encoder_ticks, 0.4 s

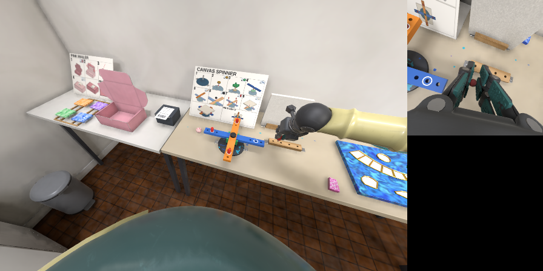R joints 110 38 74 125 67 67 76, 688 -10 123, 53 17 -83, 31 -95 0, 15. Torso joints 546. Base. Camera 118 43 576, 58 38 -72, 55 -84 0
3296,2481,2884,3472,2811,2806,2913,15,546,0,0,2048

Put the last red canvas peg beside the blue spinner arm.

3308,2397,2912,3513,2815,2850,3014,0,546,0,0,2048
